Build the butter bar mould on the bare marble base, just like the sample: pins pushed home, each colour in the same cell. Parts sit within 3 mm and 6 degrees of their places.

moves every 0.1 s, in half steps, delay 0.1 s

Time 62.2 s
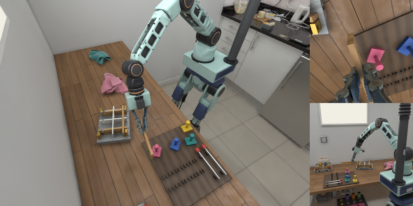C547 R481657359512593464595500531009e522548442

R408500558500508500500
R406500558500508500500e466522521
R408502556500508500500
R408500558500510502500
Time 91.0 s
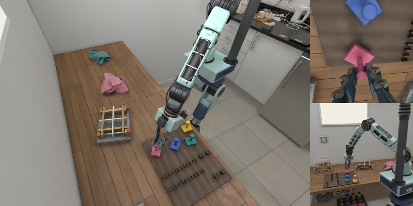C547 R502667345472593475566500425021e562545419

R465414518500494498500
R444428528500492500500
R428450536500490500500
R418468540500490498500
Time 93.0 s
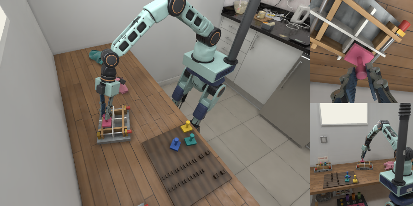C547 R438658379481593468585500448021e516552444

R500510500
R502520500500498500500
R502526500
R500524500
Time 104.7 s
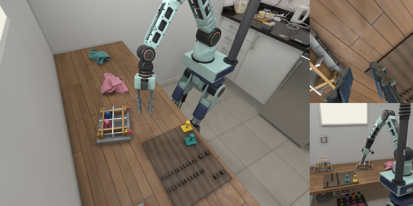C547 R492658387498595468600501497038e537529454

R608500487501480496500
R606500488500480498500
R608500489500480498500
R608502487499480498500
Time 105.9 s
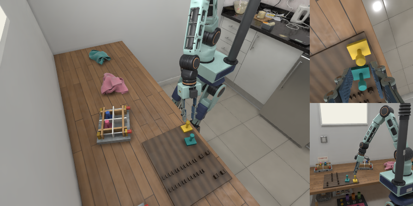C547 R543664381510595469595500530038e549526451

hold
R500512500
R502524500500498500500
R502532500
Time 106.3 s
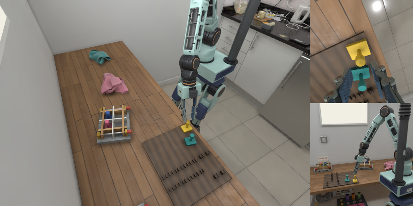C547 R543666381511595469595499531038e547527449

R500534500
R500530500
R500522500
R500510500
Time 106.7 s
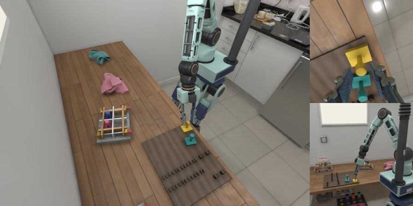C547 R543672381511595469595499531038e542531446

R500502500
hold
R500500500500500500462
hold
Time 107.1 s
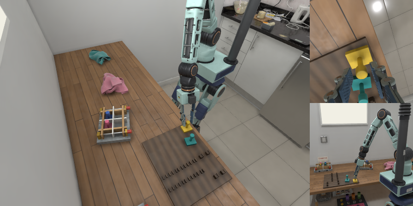C547 R543673381511595469595499531036e542531445

hold
hold
hold
hold
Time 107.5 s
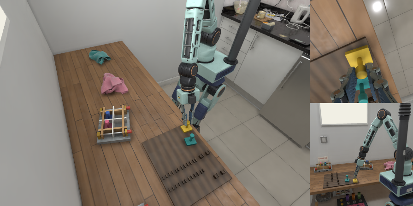C547 R543673381511595469595499531021e542531445

hold
hold
R500480500
R498456500e534472520
R492430500500504500500
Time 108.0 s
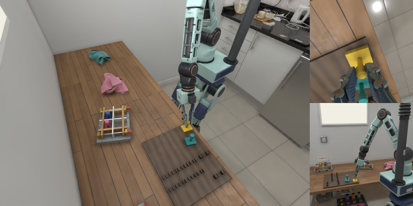C547 R543670381511595469595499531020e546528448

R480412499502512500500
R457414500506524499500
R437430497509534498500
R423454496511542496500
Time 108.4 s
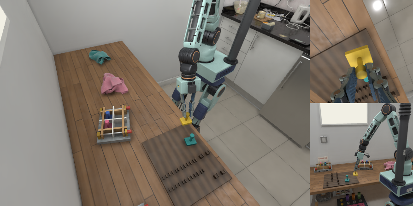C547 R537652381507595470598498519020e557521456

R416472498511546498500
R416486498508548500500
R416494498506548501500
R416500498505546503500
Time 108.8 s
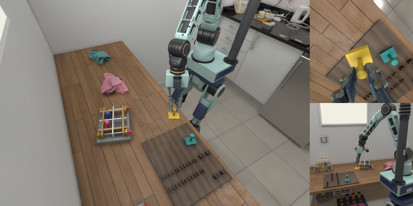C547 R518647381499597476598496483020e556523452

R416500498505546503500
R418500497503548503500
R418500499503548503500
R416500498503548505500
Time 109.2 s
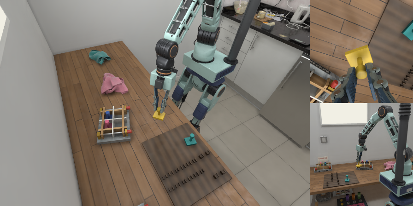C547 R500647380491598482586499449020e553527445

R416500498501546506500
R416500498499546506500
R416500498499548506500
R418500499498548508500
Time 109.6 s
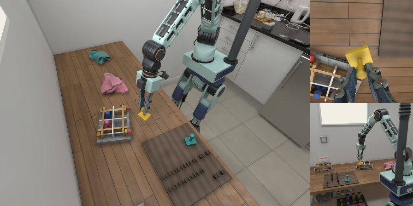C547 R481647380482598488562501422020e549533437

R416502498498546510500
R416506498496546509500
R418512497494546509500
R426528499494540509500
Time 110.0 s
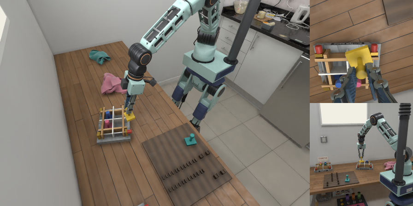C547 R462647380473596494530502405020e545542428

R436544499494534509500
R461546499496522507500
R485536501
R498518500
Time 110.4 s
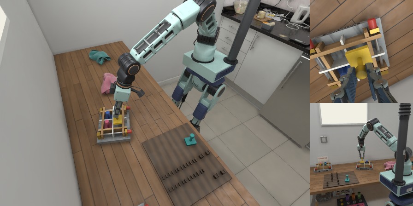C547 R451656379468595498508500400020e541551422

hold
R502502500500500500500
hold
hold
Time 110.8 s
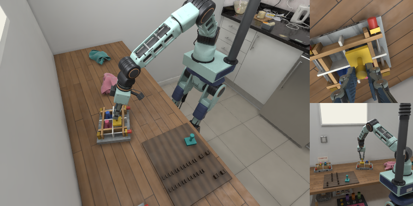C547 R451658379467594497508500400020e541551422

R500508502
R500518502
R500526500
R500524500
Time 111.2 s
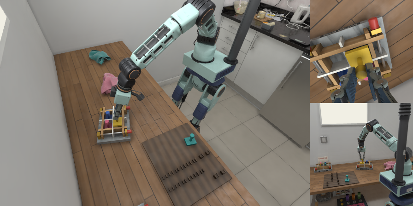C547 R451660380467594497508500400020e540553421

R500524500
R500524500
R500522500
R500520500
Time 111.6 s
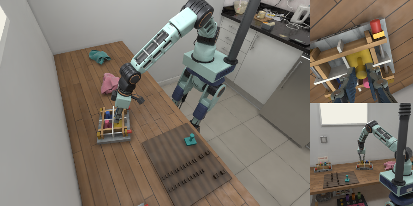C547 R451666380467594497508500400020e539555420

R500518500
R500516500
R500510502
hold
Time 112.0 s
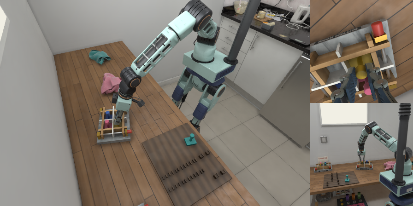C547 R451669380467594497508500400020e538557419

hold
R500504500500500500511
hold
hold
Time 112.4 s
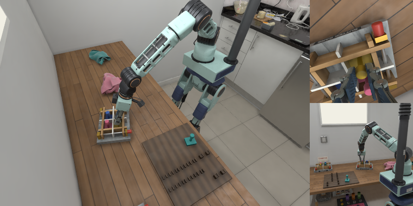C547 R451670380467594497508499400025e538557419

hold
R502486500
R504466499
R526454494500500500506
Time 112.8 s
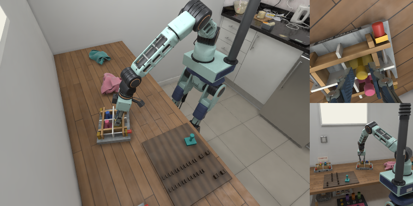C547 R451668380467594497509499400032e539555420

R563454486500498500500
R593464481500496500500
R604478479502496500500e577464498
R606492478502496499500e577474496
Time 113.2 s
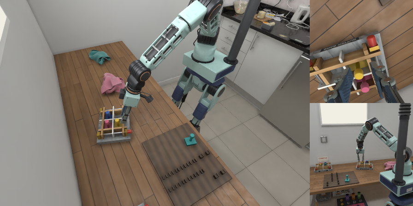C547 R466659377467594495511499401038e553545421

R606498476502496499500
R606500478502496500500
R608500477500496500500
R608500477500496500500
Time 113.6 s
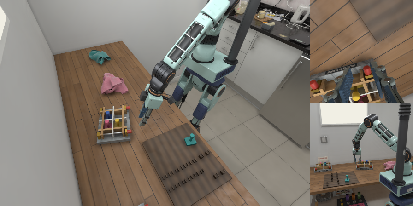C547 R490658371467594495514500401038e569541422

R608500478500496498500
R608502478502496499500
R608500477502496500500
R608500477500496500500
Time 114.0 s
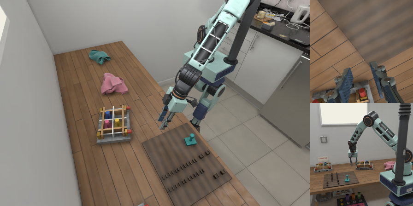C547 R514659366467594494517500401038e584538424

R606504478500496500500
R602508479500496500500
R597514480500496498500
R578520484500496498500
